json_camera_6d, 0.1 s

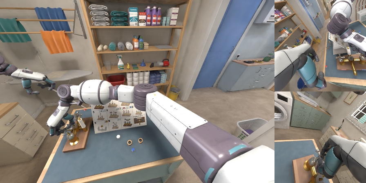R -448 241 577, -1 81 59, -58 48 -66, 6, tips 25 40 132, 26 78 135, 9 56 79. L -618 3 613, -1 81 58, -79 35 -50, 28, tips 24 -25 134, 25 -92 135, 9 -54 93. Base. Camera 707, 0 -81 -59
{"right": {"position": [-0.448, 0.241, 0.577], "rotation": [0.815, 0.347, -0.464, -0.579, 0.475, -0.662], "gripper": 0.006, "thumb": [0.025, 0.040, 0.132], "index": [0.026, 0.078, 0.135], "middle": [0.009, 0.056, 0.079]}, "left": {"position": [-0.618, 0.003, 0.613], "rotation": [0.610, 0.465, -0.641, -0.792, 0.353, -0.498], "gripper": 0.028, "thumb": [0.024, -0.025, 0.134], "index": [0.025, -0.092, 0.135], "middle": [0.009, -0.054, 0.093]}, "base": [0.000, 0.000, 0.000]}

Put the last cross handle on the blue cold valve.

{"right": {"position": [-0.446, 0.247, 0.577], "rotation": [0.802, 0.354, -0.482, -0.598, 0.470, -0.650], "gripper": 0.000, "thumb": [0.026, 0.047, 0.130], "index": [0.028, 0.071, 0.132], "middle": [0.009, 0.055, 0.079]}, "left": {"position": [-0.618, 0.003, 0.613], "rotation": [0.610, 0.466, -0.641, -0.792, 0.352, -0.498], "gripper": 0.028, "thumb": [0.024, -0.024, 0.133], "index": [0.024, -0.092, 0.135], "middle": [0.009, -0.054, 0.093]}, "base": [0.000, 0.000, 0.000]}
